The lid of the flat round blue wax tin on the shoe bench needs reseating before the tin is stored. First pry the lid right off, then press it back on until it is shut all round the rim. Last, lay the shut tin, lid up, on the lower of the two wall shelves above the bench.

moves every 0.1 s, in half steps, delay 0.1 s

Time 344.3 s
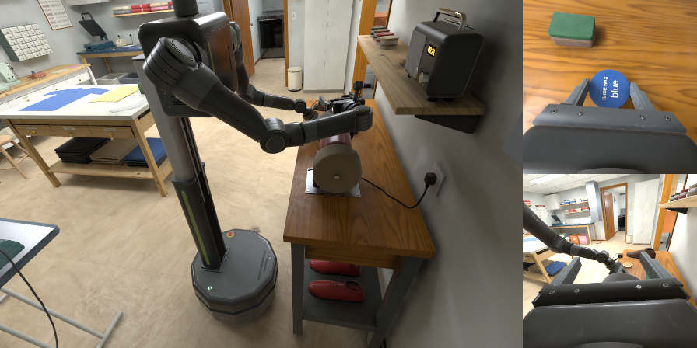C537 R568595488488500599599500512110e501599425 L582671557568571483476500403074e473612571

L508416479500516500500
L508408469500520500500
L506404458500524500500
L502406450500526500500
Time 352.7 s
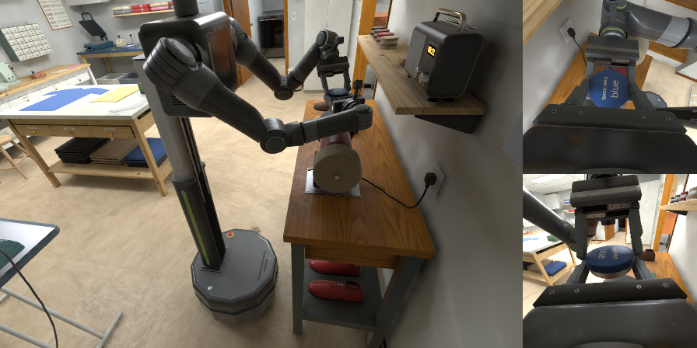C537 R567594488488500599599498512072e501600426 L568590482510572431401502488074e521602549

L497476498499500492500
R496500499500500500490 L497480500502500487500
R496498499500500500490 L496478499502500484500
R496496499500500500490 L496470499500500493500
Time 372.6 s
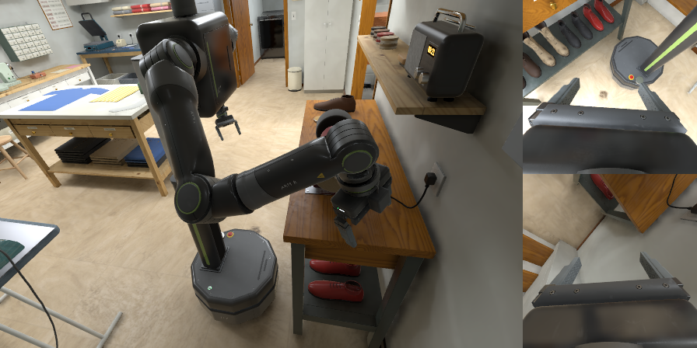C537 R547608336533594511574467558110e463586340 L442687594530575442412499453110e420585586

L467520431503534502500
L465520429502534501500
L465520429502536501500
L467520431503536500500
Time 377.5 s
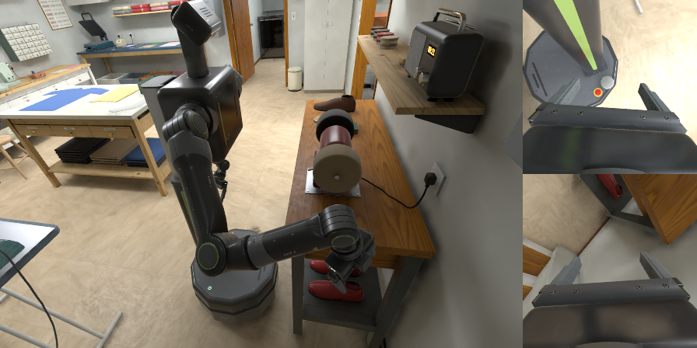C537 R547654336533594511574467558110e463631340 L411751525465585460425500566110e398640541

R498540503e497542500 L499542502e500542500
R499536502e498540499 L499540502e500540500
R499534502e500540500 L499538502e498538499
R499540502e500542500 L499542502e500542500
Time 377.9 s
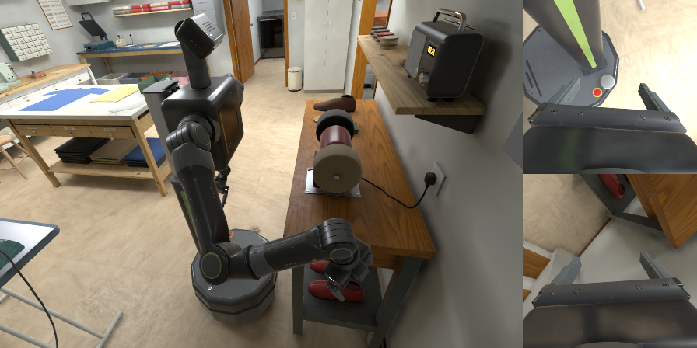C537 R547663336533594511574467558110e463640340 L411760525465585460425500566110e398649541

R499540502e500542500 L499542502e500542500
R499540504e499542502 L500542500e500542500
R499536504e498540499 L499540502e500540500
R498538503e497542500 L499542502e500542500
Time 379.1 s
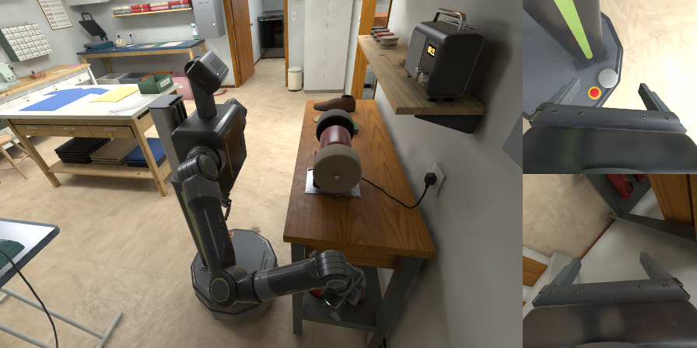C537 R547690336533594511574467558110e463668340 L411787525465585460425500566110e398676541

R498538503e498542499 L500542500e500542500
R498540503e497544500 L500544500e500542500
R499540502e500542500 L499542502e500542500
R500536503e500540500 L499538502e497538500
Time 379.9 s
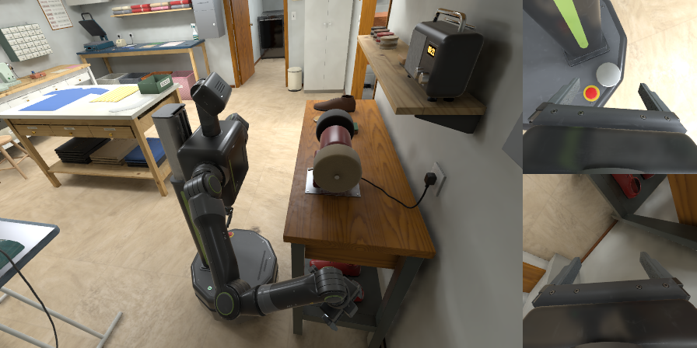C537 R547706336533594511574467558110e463685340 L411804525465585460425500566110e397693541

hold
L499504502
hold
hold
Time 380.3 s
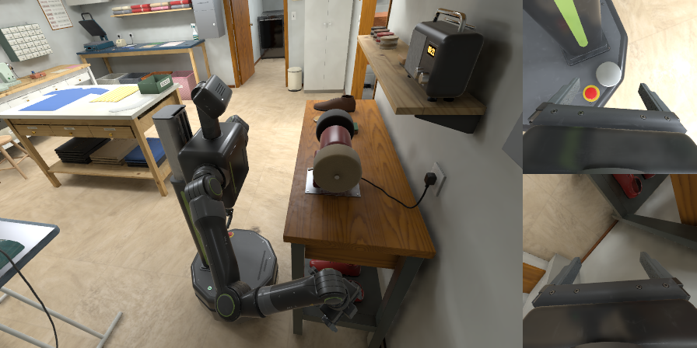C537 R547708336533594511574467558110e463686340 L411805525465585460425500566110e397694541

hold
L496516495
L489532487
L486542482
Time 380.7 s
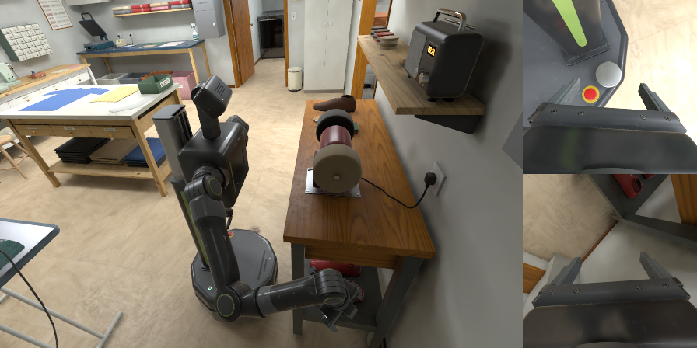C537 R547708336533594511574467558110e463686340 L410808524465585460425500566110e397695540

L484548481
L484550481
L483548480
L483542483
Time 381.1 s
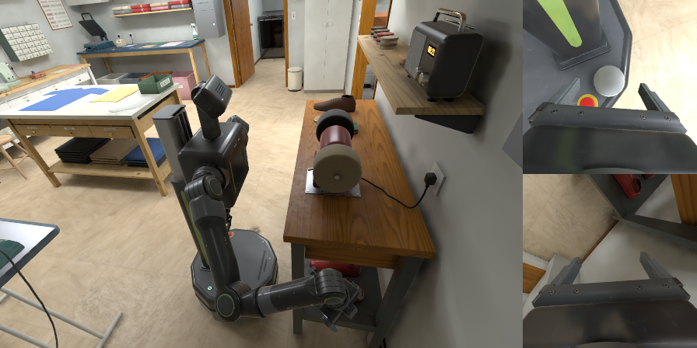C537 R547708336533594511574467558110e463686340 L407818520465585460425500566110e403702537

L486532485
L490524490
L495516494
L497508498
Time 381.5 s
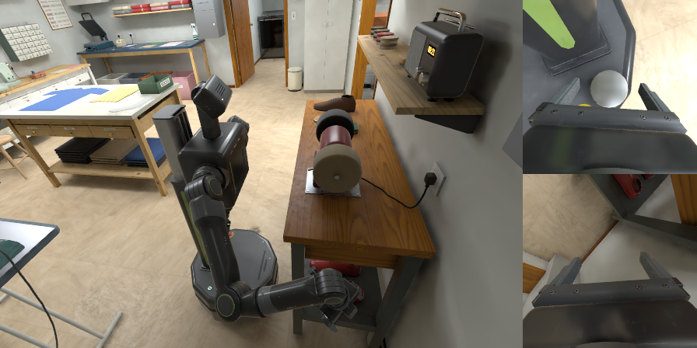C537 R547708336533594511574467558110e463686340 L404825517465585460425500566110e408707534

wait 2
L499500502500500500460
L499500502500500500460
L499500502500500500460
hold
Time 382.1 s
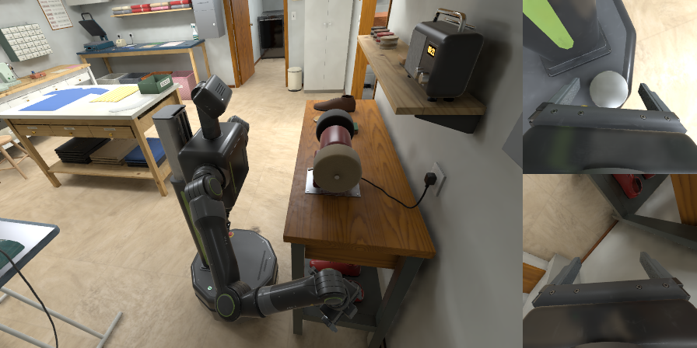C537 R547708336533594511574467558110e463686340 L404825517465585460425500566106e409707534

L500500500500500500460
L500500500500500500460
L499502502500500500460
L499502502500500500490
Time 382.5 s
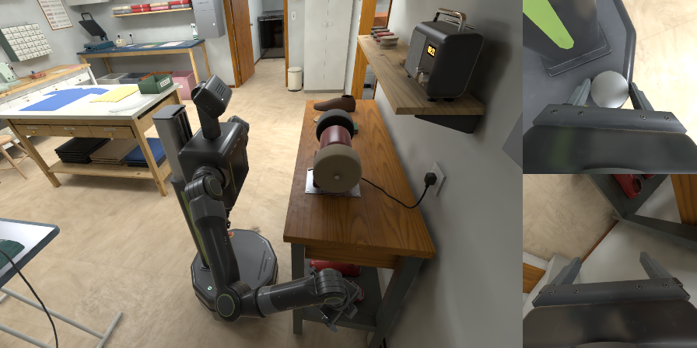C537 R547708336533594511574467558110e463686340 L404825517465585460425500566070e409707534

L500502500500500500490
L500502500500500500490
L500500500500500500490
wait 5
R499496502
R499492502 L499496502
R499486502e497488500 L499488502e500488500
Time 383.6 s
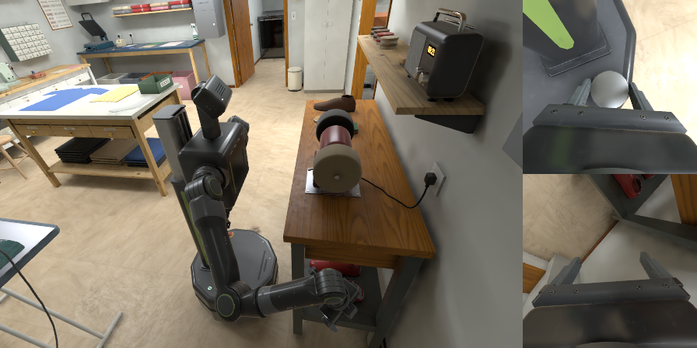C537 R547708336533594511574467558110e463686340 L404825516465585460425500566069e409707534

R499478502e497480500 L499480502e503478500
R499472502e499474502 L502476501e503474500
R499468502e499470502 L502470501e500468500
R500462503e499464502 L500462500e500462500
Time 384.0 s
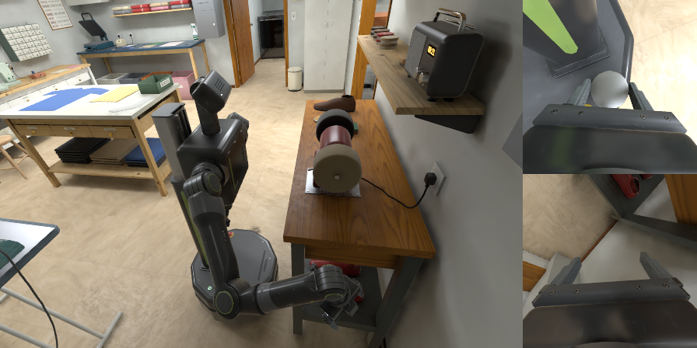C537 R547703336533594511574467558110e463682340 L404820517465585460425500566069e409703534

R499454502e500458500 L497456500e497456500
R499450502e500456497 L499452502e493454500
R499448502e500456497 L499450502e490452500
R498450503e501458498 L499454502e493454500
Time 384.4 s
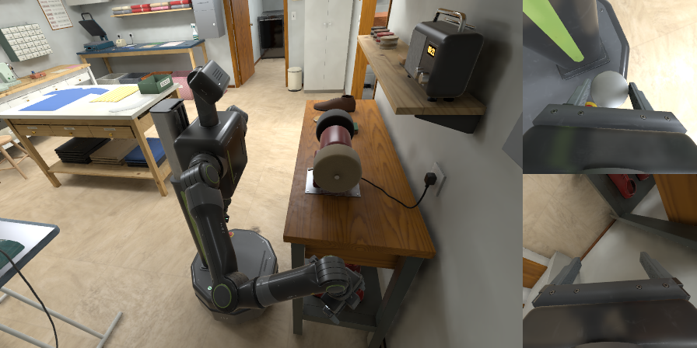C537 R547693336533594511574467558110e464673340 L404810517465585460425500566069e408694534

R498456503e500460500 L500460500e498460499
R500460503e499462502 L500462500e501462498
R500460503e499462502 L500462500e501460498
R499462502e497462500 L500464500e503462500
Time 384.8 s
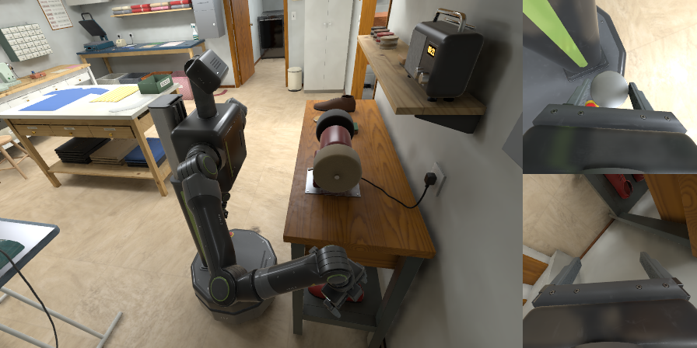C537 R547683336533594511574467558110e464664339 L404801517465585460425499566069e407684534

R499460502e497462500 L500462500e500460500
R499460502e499462502 L499462502e500460500
R499456502e500460500 L499460502e500458500
R499458502e497460500 L500460503e500460500
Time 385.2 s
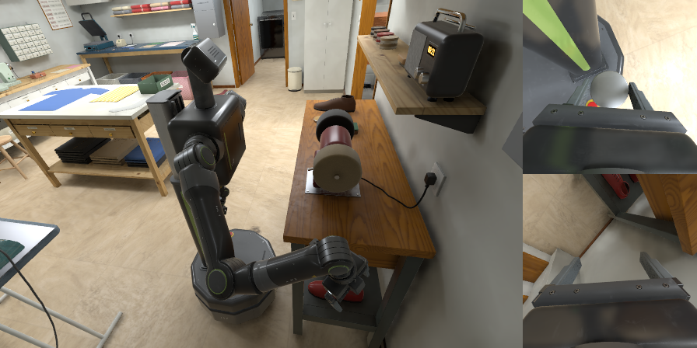C537 R547675336533594511574467558110e464655339 L404792516465585460425500566069e407676534

R499456502e498460499 L499458502e497458500
R498458503e500460500 L499460502e498458499
R499458502e499460502 L500460500e500460500
R499460502e499462502 L500462500e503460500
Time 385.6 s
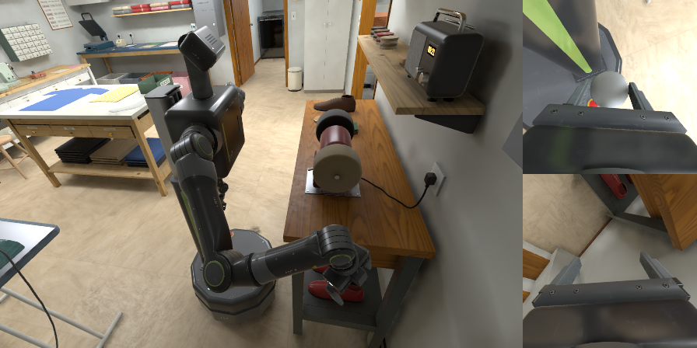C537 R547666336533594511574467558110e464646339 L404783517465585460425499566069e407667534

R500460503e499462502 L500462500e503462500
R499456504e500460500 L499458502e498458499
R498454503e498460499 L499458502e497458500
R499456502e498460499 L499460502e500460500
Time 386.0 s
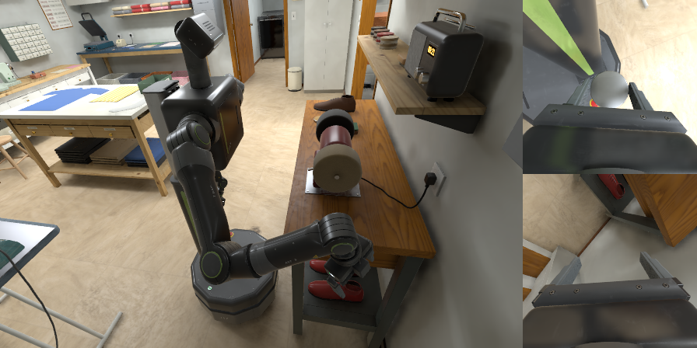C537 R547657336533594511574467558110e464637340 L404774516465585460425499566069e407658534

R499460502e499460502 L499462502e503460500
R499456502e499460502 L499458502e500458500
R499458502e498460499 L502460501e500458500
R499458502e497462500 L499462502e500460500
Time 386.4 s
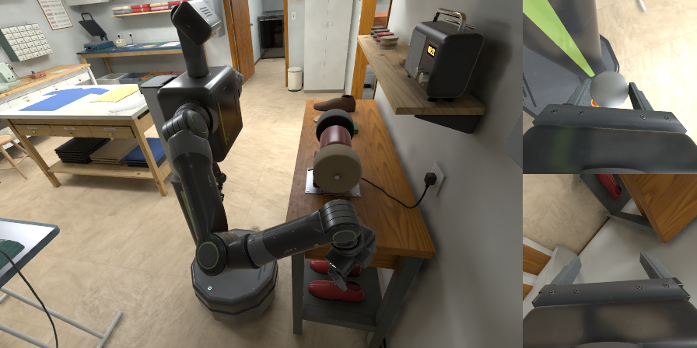C537 R547648336533594511574467558110e464628339 L404765517465585460425499566069e407649534

R498460503e499462502 L499462502e501462498
R498458503e500460500 L499460502e500458500
R498456503e500460500 L499458502e498458499
R499458502e500460500 L499460502e500460500
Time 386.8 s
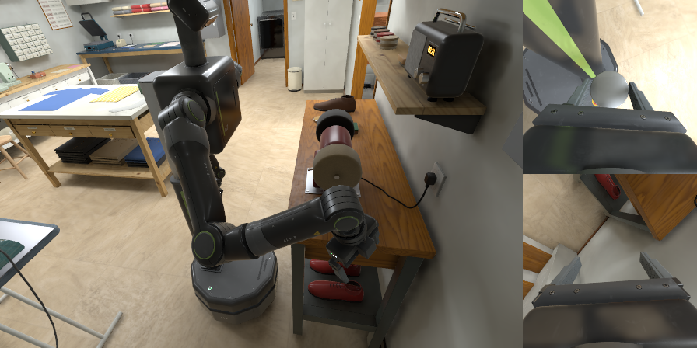C537 R547639336533594511574467558110e464619339 L404756516465585460425500566069e407640534

R500458503e500460500 L499462502e500460500
R500458503e500462500 L500462500e500460500
R498458503e498462499 L499460502e498460499
R498460503e497462500 L499460502e500460500
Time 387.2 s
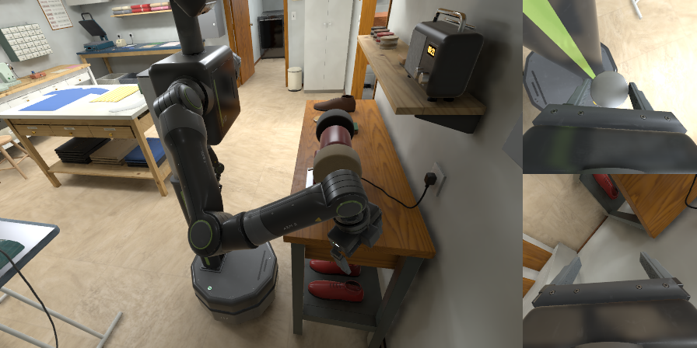C537 R547630336533594511574467558110e464610339 L404747516465585460425500566069e407631534

R499458502e499460502 L499462502e502460501
R499456502e500458500 L499460502e500458500
R499454502e498458499 L499458502e497458500
R498460503e497462500 L499460502e500460500
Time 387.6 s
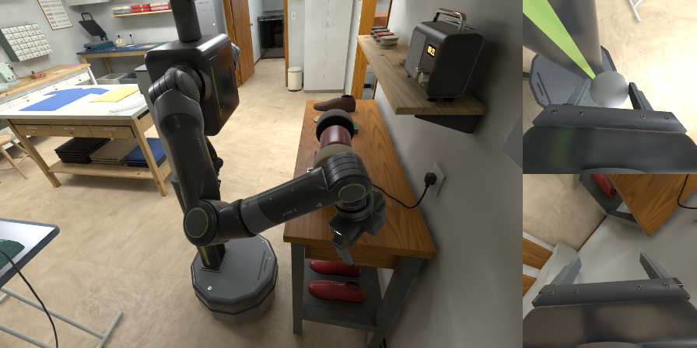C537 R547621336533594511574467558110e464602339 L404738516465585460425500566069e408622534

R498458503e499462502 L500460500e500460500
R498458503e499462502 L502462501e500460500
R500462503e499464502 L499464502e503464500
R500470503e498466503 L499470502e510468500
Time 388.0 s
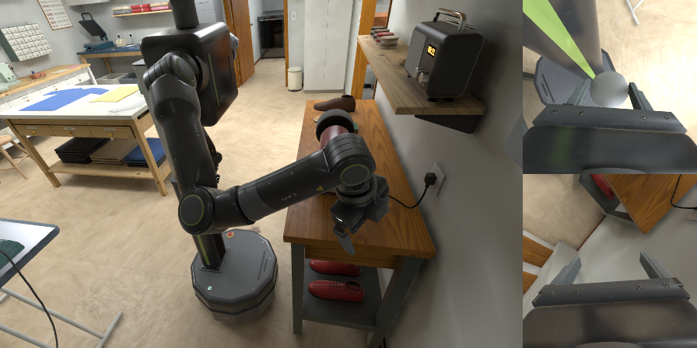C537 R547612336533594511574467558110e464593339 L404730516465585460425500566069e407613534

R498476503e498472503 L499478502e510474500
R498482503e497482500 L499484502e504484501
R499488502e498490499 L499490502e500490500
R499492502
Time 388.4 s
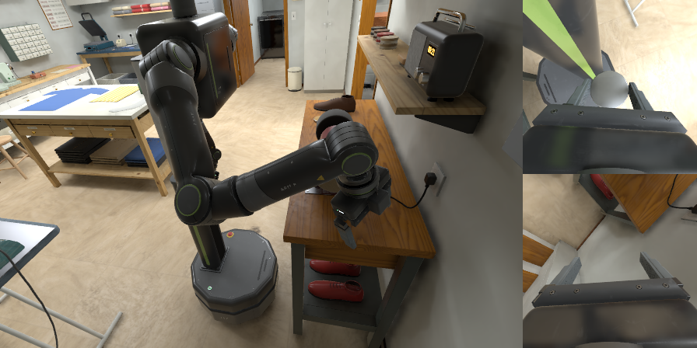C537 R547608336533594511574467558110e463587340 L404725516465585460425500566069e409608534

hold
hold
hold
R502490511498496496500 L516490512497498500500
R506484522496490492500 L535480521497496500500
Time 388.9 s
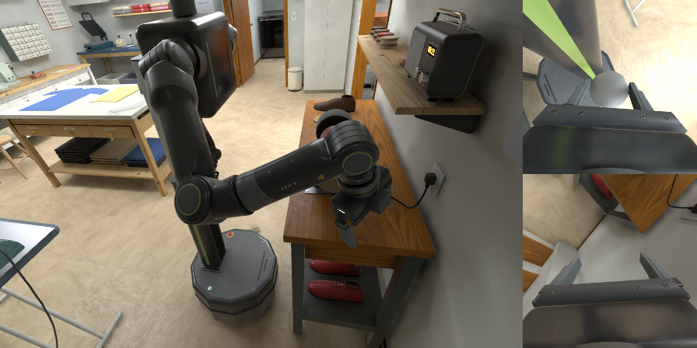C537 R547608336533594511574467558110e463586340 L404725516465585460425500566069e409607534

R509480532494484491500 L552466511496488505500
R513476537494482491500 L564454495493482510500
R514472542494478488500 L575446483490478510500
R514470548493474485500 L582440476491476508500
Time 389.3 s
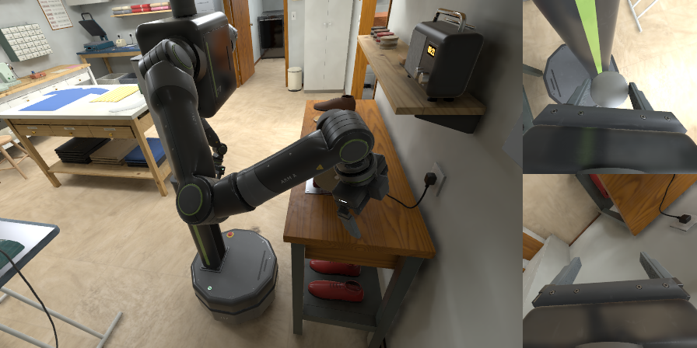C537 R549604341538592512566465567110e464587341 L415718518465582455420498559069e407605538

R515470551493474485500 L585438473492476507500
R515468553493474485500 L585438473492476507500
R514468555493474485500 L583438475492478507500
R512468554495474484500 L585438476494480505500
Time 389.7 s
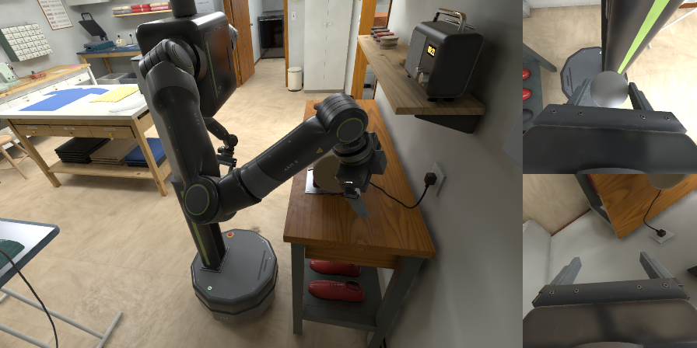C537 R553598352545588515547462580110e467589343 L434705512469578445410496544069e406604540

R512468554495474484500 L585436476494482505500
R512468554493474485500 L585436476495482504500
R511468556493474485500 L584434477496482505500
R510468554493474485500 L581434478496482505500
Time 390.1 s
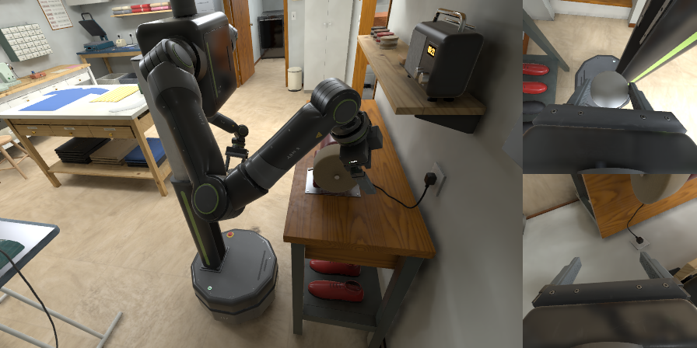C537 R556591363551583521525462589110e470590346 L453691507475574438405494531069e409605542

R508468556495472484500 L578432478495484504500
R508466556493474482500 L578430478496484502500
R508468556493474482500 L578430478496484502500
R510468554495474484500 L577430477496486502500
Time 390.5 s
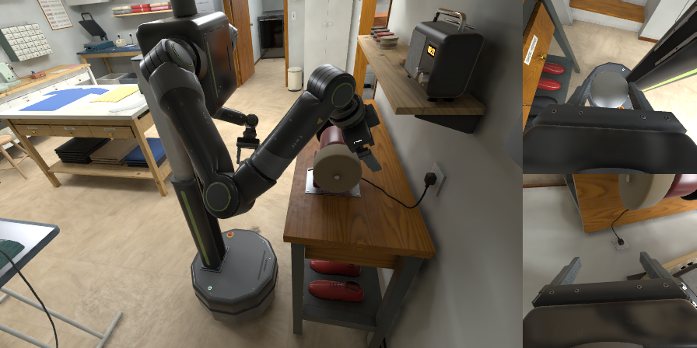C537 R558585375557578528502465594110e475592350 L471676502481572434402491519069e414608545

R510468554495474484500 L575428476498486503500
R507468555493474482500 L573428475498484503500
R507468555493476482500 L575426473498484503500
R507466555495476484500 L572426473498484503500
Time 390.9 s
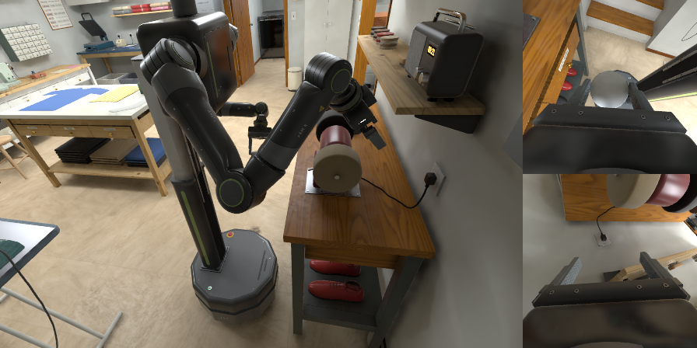C537 R561578387560572536479471593110e481593355 L488660497487571431401489508069e423613548

R508466553493474485500 L575428473498482503500
R506466552493474482500 L575428473496482502500
R505468554493474482500 L573428472498482503500
R505468554493474482500 L574428470498480503500
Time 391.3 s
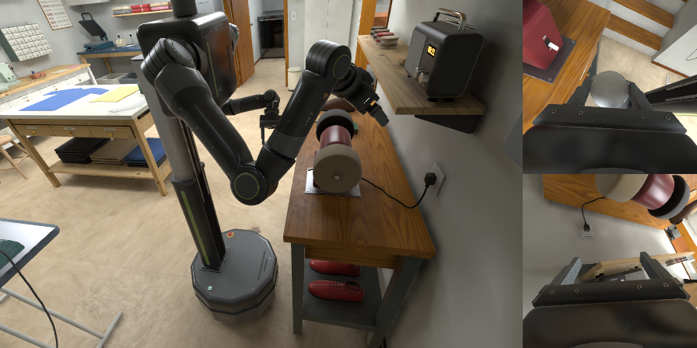C537 R563571398561566544458479589110e488594361 L505644491494569428401487495069e438619549

R507468555493476482500 L575428469498478503500
R507468555495476484500 L575430469498478503500
R505468554495474484500 L575430469496478502500
R505468554494474481500 L577430467495478504500
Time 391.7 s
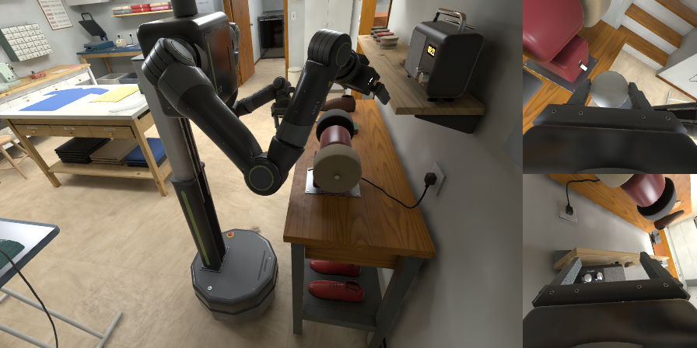C537 R565564410560560553440490579110e496593370 L522628484504569427403484480069e458624546

R505468554494476481500 L575428466495476504500
R505470554495476484500 L573428465494476505500
R505472554495474484500 L571426465494476505500
R505470554493474482500 L571426465494478505500
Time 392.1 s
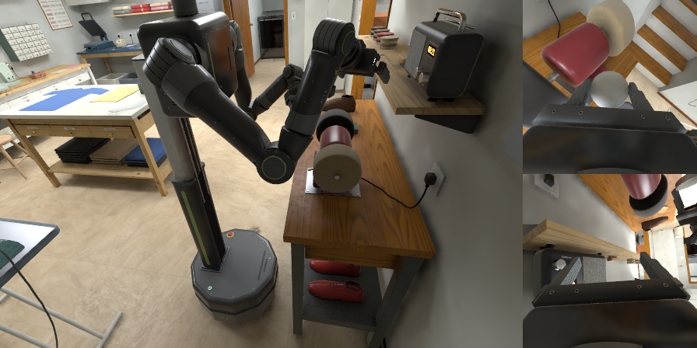C537 R566558422557555561425503566110e502592378 L539613477514566426409479464069e480624540

R504472552495476484500 L567424463491478506500
R503476550496478485500 L566424461491476506500
R501480543495482486500 L561420461491478506500
R499482534496484489500 L558418458492478507500
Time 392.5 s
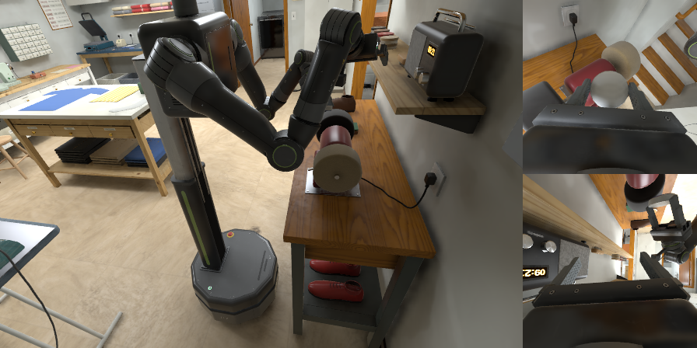C537 R568552434551551569415515551110e508589387 L555596469524563426418473450069e501619531

R500488527498488493500 L554416458491478508500
R500492517499492494500 L550416455490480507500
R497494508 L546416454490480507500
R496496502 L539416457490480507500
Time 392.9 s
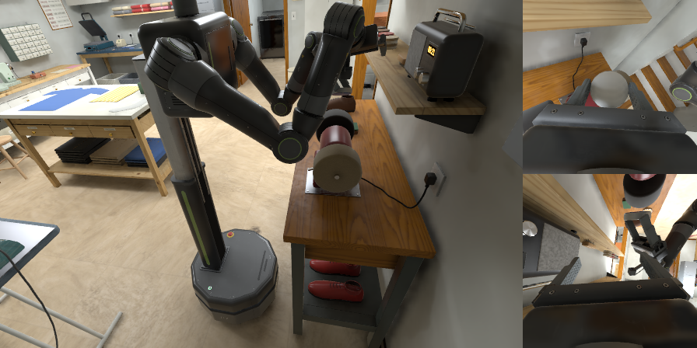C537 R569550440547550573412522542110e511588393 L568579459532559426429464440069e519609520

L530424460492484507500
L522436467492488507500
L513452475494490505500
L507466483496492502500
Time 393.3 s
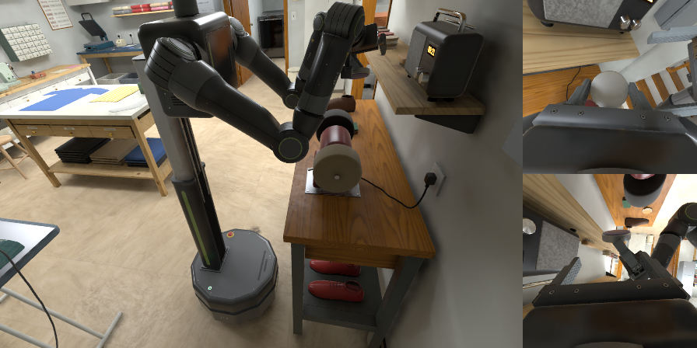C537 R569550440547549573412522542110e511588393 L576562451538557427439456434069e530597509

L503480492
hold
L497498500500500500500
hold
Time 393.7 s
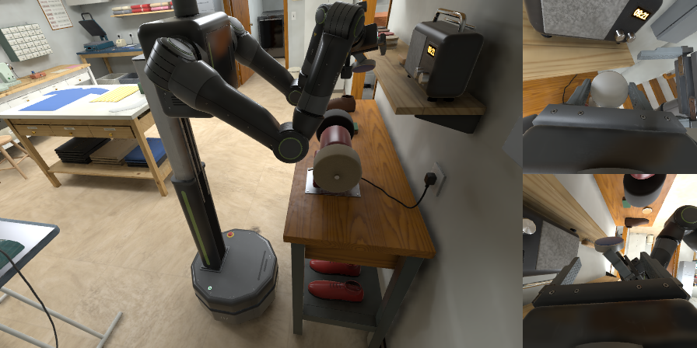C537 R569550440547550573412522542110e511588393 L577558448540556427442454433069e532594506

hold
hold
hold
L496498502
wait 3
R505508514
R514518528
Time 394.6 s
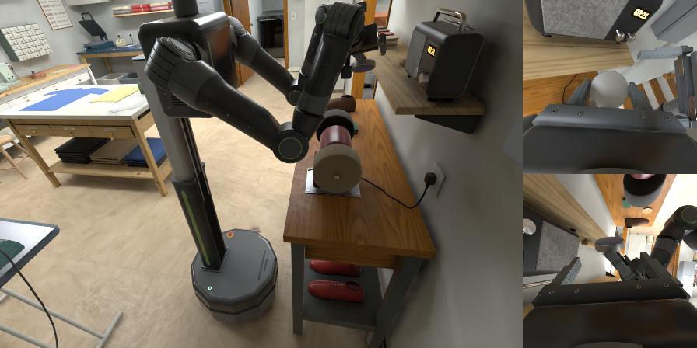C537 R569550440547550573412522542110e511588393 L577558448539556427442454433069e532594506

R520524537
R522526541
R520524537
R516518529
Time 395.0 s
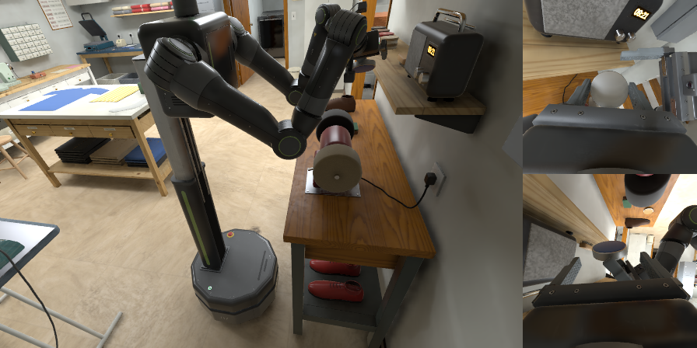C537 R573555447547550573412522542110e511590403 L577558448539556427442454433069e532594506

R512514521
R507510515
R502504507
hold
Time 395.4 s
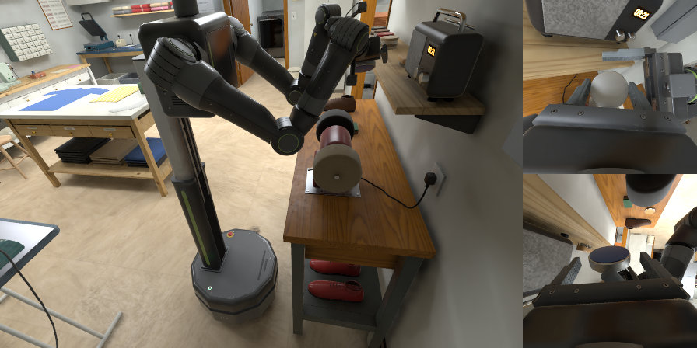C537 R577559453547550573412522542110e510592410 L577558448539556427442454433069e532594506

hold
R496498499498500499460
R496498499498500499460
R496498502500500500460
